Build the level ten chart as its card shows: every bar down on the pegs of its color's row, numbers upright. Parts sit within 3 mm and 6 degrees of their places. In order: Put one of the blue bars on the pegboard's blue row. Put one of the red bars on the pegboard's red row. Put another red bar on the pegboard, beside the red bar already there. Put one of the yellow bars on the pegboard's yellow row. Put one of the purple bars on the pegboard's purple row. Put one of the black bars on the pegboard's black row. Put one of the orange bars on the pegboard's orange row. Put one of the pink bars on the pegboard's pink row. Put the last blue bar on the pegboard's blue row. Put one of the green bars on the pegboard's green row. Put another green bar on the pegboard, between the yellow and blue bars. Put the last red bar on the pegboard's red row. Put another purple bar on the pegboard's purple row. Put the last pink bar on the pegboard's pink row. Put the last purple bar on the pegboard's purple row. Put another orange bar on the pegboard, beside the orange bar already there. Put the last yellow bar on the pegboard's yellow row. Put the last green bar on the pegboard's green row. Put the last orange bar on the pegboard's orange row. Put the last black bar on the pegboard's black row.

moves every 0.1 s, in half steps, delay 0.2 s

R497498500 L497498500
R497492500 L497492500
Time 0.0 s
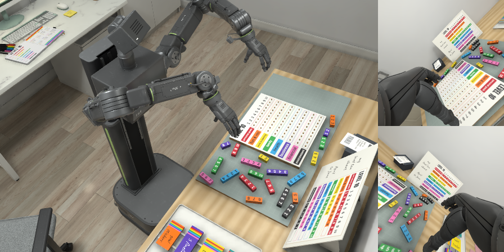C548 R521740459500600500578500438080t513490603i518589604m503590605r489590602l476588586e433689443 L557740544500600500422500562080t513510603i518411604m503410605r489410602l476412586e503706624

R497480500e502484501 L497478500e501480498
R496464499e501466498 L496462499e501464498
R496454499e501452498 L496454499e503452500
R496458499e503458500 L494458500e503456500
R497474500e503474500 L497474500
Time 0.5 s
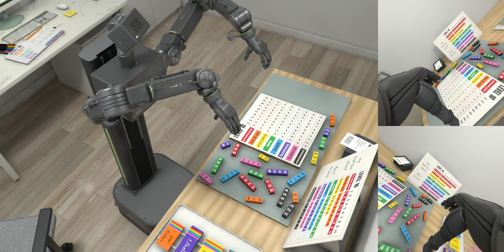C548 R521734459500600500578500438080t513490603i518589604m503590605r489590602l476588586e433684443 L557734544500600500422500562080t513510603i518411604m503410605r489410602l476412586e503701624

L497488500
hold
hold
hold
hold
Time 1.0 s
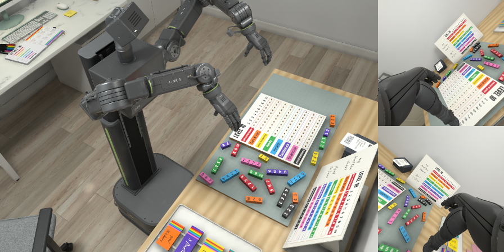C548 R522732459500600500578500438080t513490603i518589604m503590605r489590602l476588586e433681443 L558732544500600500422500562080t513510603i518411604m503410605r489410602l476412586e503698624

B500501498
B499503493
B498506484
B497510474
B496514465
B494517457
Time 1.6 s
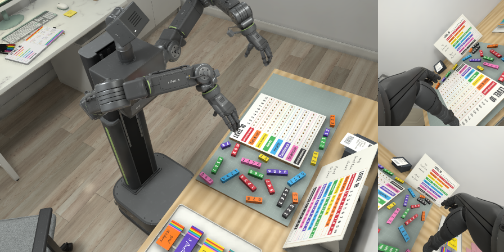C548 R519732457500600500575500434080t513490603i518589604m503590605r489590602l476588586e430681445 L558732540500600500424500566080t513510603i518411604m503410605r489410602l476412586e508698623

B494520449
B493523442
B493526435
B492528429
B492530424
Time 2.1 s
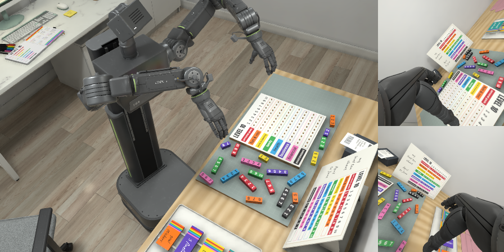C548 R506732449500600500562500421080t513490603i518589604m503590605r489590602l476588586e416681454 L561732523500600500438500579080t513510603i518411604m503410605r489410602l476412586e527698614

B491532420
B491533417
B491533416
B491534415
B491534415
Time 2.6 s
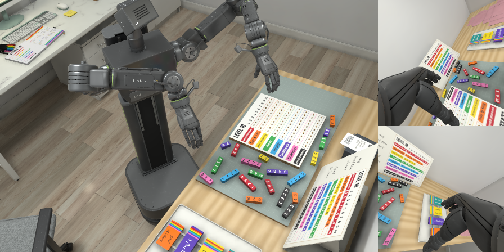C548 R486732443500600500539500408080t513490603i518589604m503590605r489590602l476588586e400681473 L558732500500600500461500592080t513510603i518411604m503410605r489410602l476412586e551698594

B491533417
B492532420
B492531423
B492529427
B492527432
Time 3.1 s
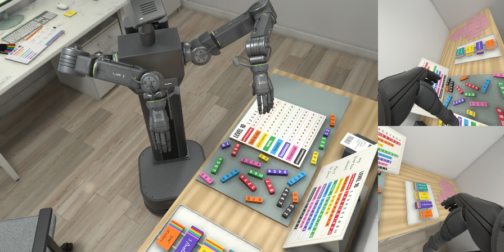C548 R463732442500600500510500400080t513490603i518589604m503590605r489590602l476588586e389681496 L549732475500600500490500600080t513510603i518411604m503410605r489410602l476412586e570698567

B493524438
B494521445
B495518453
B495515462
B496512471
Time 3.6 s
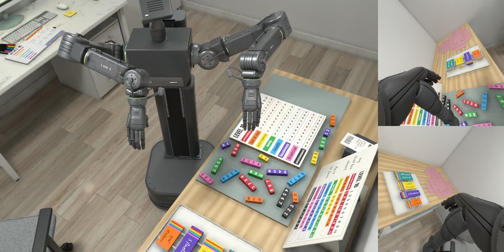C548 R445732445500600500487500401080t513490603i518589604m503590605r489590602l476588586e385681514 L536732458500600500513500599080t513510603i518411604m503410605r489410602l476412586e577698544

B497508480
B499505489
hold
hold
hold
